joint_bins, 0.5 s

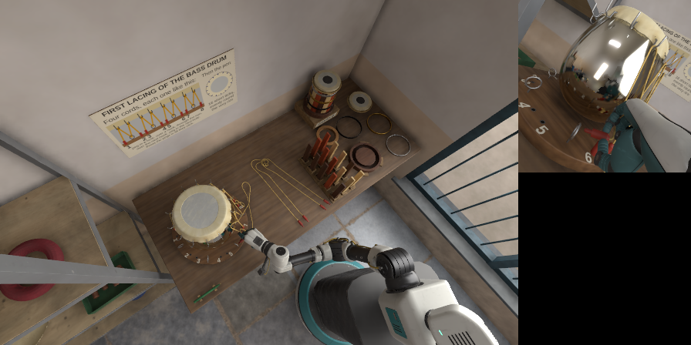R joints 13 18 94 -40 -58 66, 543 -460 74, 37 -39 -84, 53 -65 54, 3, tips 18 33 107, 19 57 108, 7 45 64, -10 43 56, -22 42 51. Torso joints 248. Base. Camera 560 -251 1405, -12 -36 -92, -97 25 3

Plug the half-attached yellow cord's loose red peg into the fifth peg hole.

135 123 105 117 147 141 0 128 128 128 128 128 128 128 128 128 128 128 128 128 128 128 128 128 128 128
